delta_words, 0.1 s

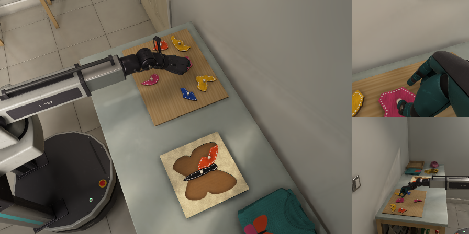R 2 976 787, 20 77 61, 95 -1 -30, 15, tips 15 24 122, 15 71 123, 6 36 86, -8 32 78, -18 32 70. Camera 1037, -3 89 45, 100 3 0

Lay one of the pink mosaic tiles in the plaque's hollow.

R left 3 down 12 away 15 tipaway 1 ccw 2 open 1t500501500i500500500m500500500r500500499l500500500
